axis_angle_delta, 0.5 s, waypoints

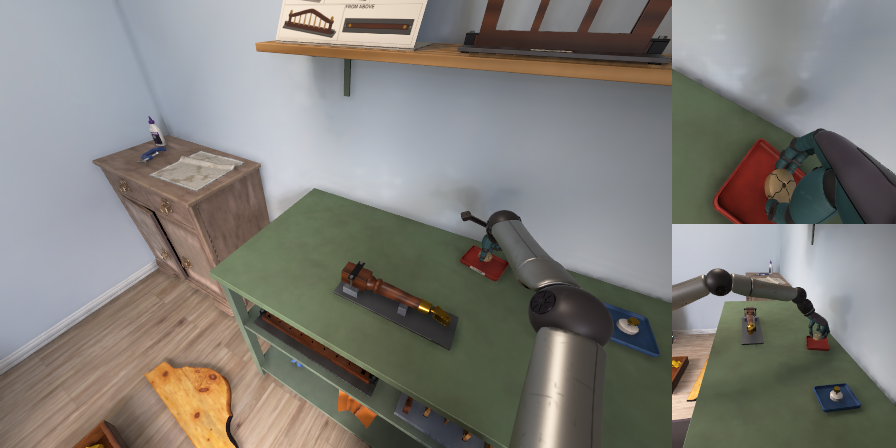R 840 66 46, -1 0 -100, 98 -21 -1, 35, tips 15 20 124, 23 70 125, 6 72 125, -10 43 56, -22 42 51. Base. Camera 20 196 706, 68 38 -63, 49 -87 0

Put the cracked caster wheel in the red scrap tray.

position: 0.2 -0.3 -0.7; rotation: -0.12 -0.99 0.07 0.4; gripper: 2.1; thumb: 0.1 1.5 -0.3; index: -0.1 -0.6 -0.1; middle: 0.0 -0.9 -0.3; ring: 0.0 0.0 0.0; little: 0.0 0.0 0.0
base: 0.0 0.0 0.0
